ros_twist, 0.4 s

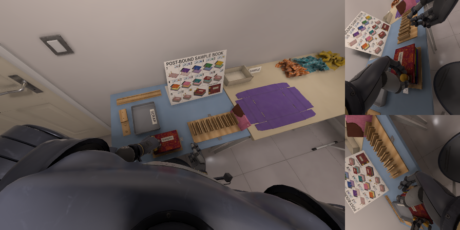R 263 -62 125, 82 58 3, 26 -33 -91, 16, tips 15 32 125, 24 62 125, 7 63 126, -9 40 66, -21 39 59. L 208 140 76, 0 1 -100, -85 53 0, 18, tips 16 -30 124, 24 -63 125, 6 -62 126, -10 -41 58, -22 -41 52. Base. Head 13 63. Camera 111 15 736, 44 10 -89, 23 -97 0

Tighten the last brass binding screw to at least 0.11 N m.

right_twist: {linear: {x: 0.000, y: 0.000, z: 0.000}, angular: {x: 0.00, y: 0.00, z: 0.00}}
right_gripper: {position: 0.016}
right_thumb: {thumb_x: 0.000, thumb_y: 0.000, thumb_z: 0.000}
right_index: {index_x: 0.000, index_y: 0.000, index_z: 0.000}
right_middle: {middle_x: 0.000, middle_y: 0.000, middle_z: 0.000}
right_ring: {ring_x: 0.000, ring_y: 0.000, ring_z: 0.000}
right_little: {little_x: 0.000, little_y: 0.000, little_z: 0.000}
left_twist: {linear: {x: -0.002, y: 0.001, z: -0.001}, angular: {x: 0.00, y: 0.01, z: -1.69}}
left_gripper: {position: 0.003}
left_thumb: {thumb_x: 0.000, thumb_y: 0.000, thumb_z: 0.000}
left_index: {index_x: 0.000, index_y: 0.000, index_z: 0.000}
left_middle: {middle_x: 0.000, middle_y: 0.000, middle_z: 0.000}
left_ring: {ring_x: 0.000, ring_y: 0.000, ring_z: 0.000}
left_little: {little_x: -0.001, little_y: -0.002, little_z: -0.002}
cmd_vel: {linear: {x: 0.000, y: 0.000}, angular: {z: 0.000}}
head: {pan: 0.00, tilt: 0.00}
